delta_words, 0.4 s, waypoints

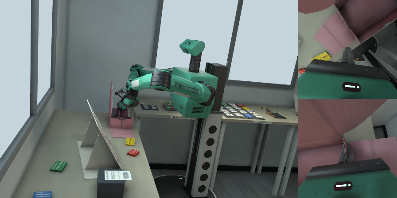R -191 717 2080, -59 80 -10, -17 0 99, 2. L -54 615 1823, -1 99 11, 61 -8 79, 0. Base. Camera 737, 3 26 97, 99 -12 0

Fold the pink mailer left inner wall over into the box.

R right 1 down 7 tipnear 1 close 2 L left 7 down 8 near 51 tipaway 4 ccw 17 tipright 3 open 1 B500500500
